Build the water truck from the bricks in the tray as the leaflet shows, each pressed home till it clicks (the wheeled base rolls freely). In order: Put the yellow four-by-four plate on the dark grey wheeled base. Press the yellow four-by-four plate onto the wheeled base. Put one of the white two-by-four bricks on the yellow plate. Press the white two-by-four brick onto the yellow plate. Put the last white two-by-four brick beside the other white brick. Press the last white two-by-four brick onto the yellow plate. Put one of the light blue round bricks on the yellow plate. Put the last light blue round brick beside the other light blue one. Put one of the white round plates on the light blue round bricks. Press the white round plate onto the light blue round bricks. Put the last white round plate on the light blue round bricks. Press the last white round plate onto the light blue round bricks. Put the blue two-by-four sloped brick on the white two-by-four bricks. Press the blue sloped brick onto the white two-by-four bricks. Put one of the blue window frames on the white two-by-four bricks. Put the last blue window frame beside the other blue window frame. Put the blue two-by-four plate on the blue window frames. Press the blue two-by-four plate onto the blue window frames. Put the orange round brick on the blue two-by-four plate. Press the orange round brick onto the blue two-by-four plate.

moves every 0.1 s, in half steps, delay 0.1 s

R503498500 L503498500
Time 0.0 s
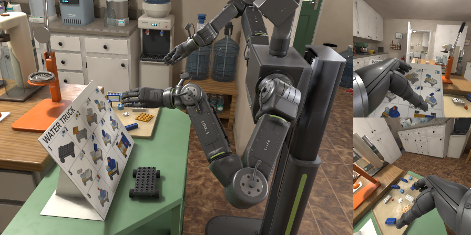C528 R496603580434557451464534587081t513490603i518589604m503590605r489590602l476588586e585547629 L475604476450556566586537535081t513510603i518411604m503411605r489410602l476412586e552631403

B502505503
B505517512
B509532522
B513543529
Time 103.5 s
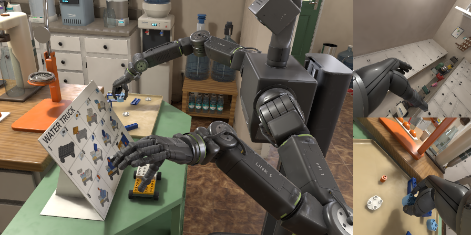C528 R439654585500600500400500498017t512519604i512560605m505537561r492534554l482533549e533587596 L484587359431550448540587530081t513510603i518411604m503410605r489410602l476412586e586619360

R548478401e519482512
R557484383e516488509
R561488371498502499500
R564490367
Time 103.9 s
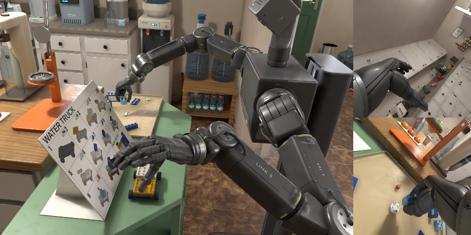C528 R447651570500600501400500498017t512519604i512560605m505537561r492534554l482533549e536583598 L484587359431550448540587530081t513510603i518411604m503410605r489410602l476412586e586619360

R565492363
R566492364499502502500
R566494364e466492472
R566494364e458488463
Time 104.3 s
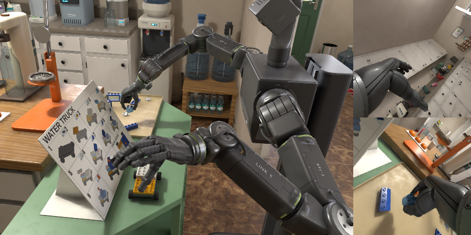C528 R455650551500600500400500499017t512519604i512560605m505537561r492534554l482533549e535582597 L484587359431550448540587531081t513510603i518411604m503410605r489410602l476412586e586619360

R563494365498502499500e448486450
R562494363
R557494363
R554494360e431484412
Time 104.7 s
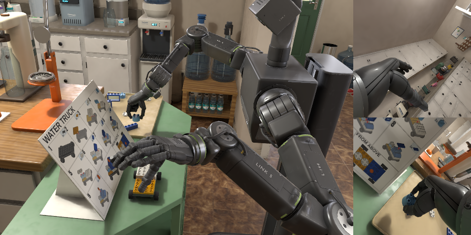C528 R466648526500600500400500500017t512519604i512560605m505537561r492534554l482533549e527581590 L484587359431550448540587531081t513510603i518411604m503410605r489410602l476412586e586619360

R548494358500502500500e428482397
R542492356e430478384
R538494355e437466366
R532494356e448456354
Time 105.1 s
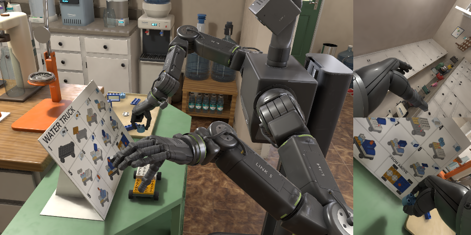C528 R472648506500600500400500501017t512519604i512560605m505537561r492534554l482533549e516578575 L484587359431550448540587531081t513510603i518411604m503410605r489410602l476412586e586619360

R528492355e461448344
R525492355498502499500e472462345
R524492354e480484351
R524494354e487508359
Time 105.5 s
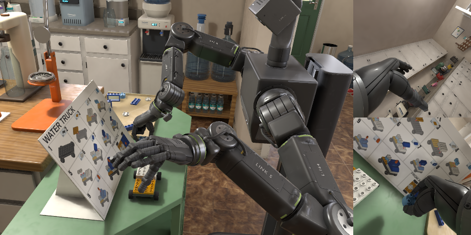C528 R477647483500600501400500502017t512519604i512560605m505537561r492534554l482533549e508571551 L484587359431550448540587531081t513510603i518411604m503410605r489410602l476412586e586619360

R524494354e489540370
R524496357499502502500e492566383
R521498367e499568393
R519500383
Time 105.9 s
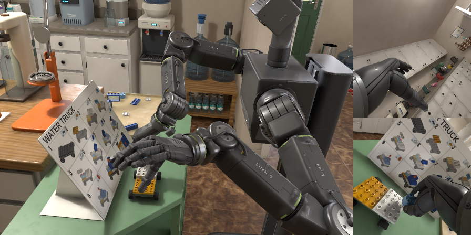C528 R480646456501600501400501503017t512519604i512559605m505537561r492534554l482533549e506575530 L484587359431550448540586531081t513510603i518411604m503410605r489410602l476412586e586619360

R515506411
R511512436
R508514463
R505514484
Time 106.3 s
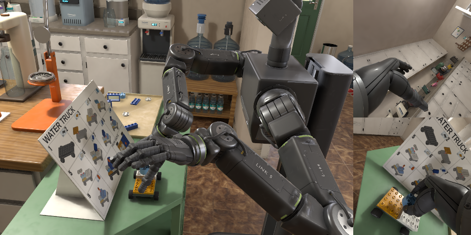C528 R482647442500600501400500503017t512519604i512559605m505537561r492534554l482533549e507582516 L484587359431550448540587531081t513510603i518411604m503410605r489410602l476412586e586619360

hold
hold
hold
hold
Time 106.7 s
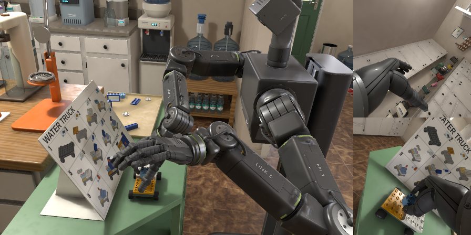C528 R482649440500600500400500503017t512519604i512559605m505537561r492534554l482533549e508584513 L484587359431550448540587531081t513510603i518411604m503410605r489410602l476412586e586619360

hold
R500498503
R500502503
R502506504
R503514502e499518494
R503520502e498524499
R503524502e498528499
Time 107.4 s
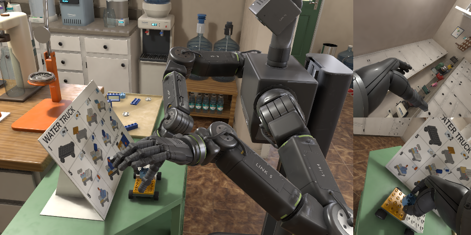C528 R482650440500600500400500503017t512519604i512559605m505537561r492534554l482533549e508585513 L484587359431550448540587531081t513510603i518411604m503410605r489410602l476412586e586619360

R503522502e499526494
R503518502
hold
R502506501500500500500
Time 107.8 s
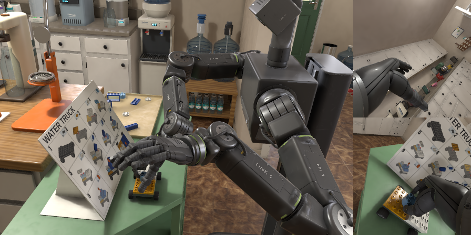C528 R482653440500600500400500503017t512519604i512559605m505537561r492534554l482533549e508589513 L484587359431550448540587531081t513510603i518411604m503410605r489410602l476412586e586619360

hold
hold
hold
hold
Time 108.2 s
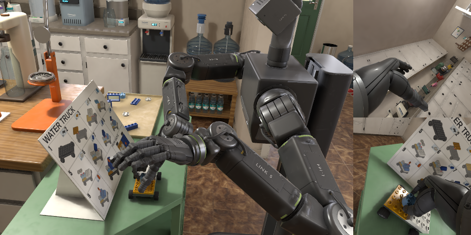C528 R482655440500600500400500503017t512519604i512559605m505537561r492534554l482533549e508589513 L484587359431550448540587531081t513510603i518411604m503410605r489410602l476412586e586619360

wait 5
R502498504
hold
hold
R502498504
hold
hold
hold
R504500505
R503500510
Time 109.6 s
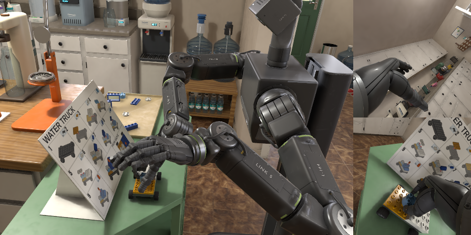C528 R482655441500600500400500503017t512519604i512559605m505537561r492534554l482533549e507589514 L484587359431550448540587531081t513510603i518411604m503410605r489410602l476412586e586619360

R503502510
R502502507
R502504504
R500504503
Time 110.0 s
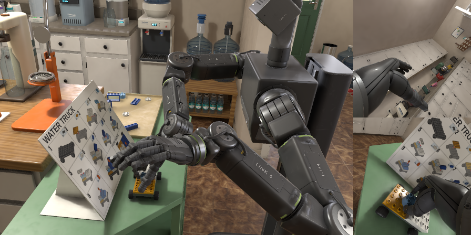C528 R482655442500600500400500503017t512519604i512559605m505537561r492534554l482533549e507589515 L484587359431550448540587531081t513510603i518411604m503410605r489410602l476412586e586619360

R502504501
R504502501502500501500
hold
R503500502
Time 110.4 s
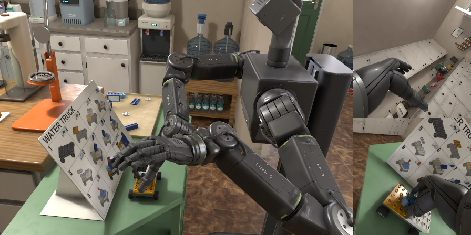C528 R482656442500600501400500503017t512519604i512560605m505537561r492534554l482533549e507590514 L484587359431550448540587531081t513510603i518411604m503410605r489410602l476412586e586619360

R502500501500500500500
hold
hold
hold
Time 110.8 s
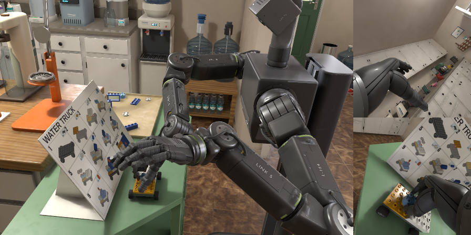C528 R482656442500600501400500503017t512519604i512560605m505537561r492534554l482533549e507590514 L484587359431550448540587531081t513510603i518411604m503410605r489410602l476412586e586619360

hold
hold
Rt500510498i502490498l500500499
Rt501520495i503481495m500500498r500500498l500501498
Rt503529490i505472489m500500497
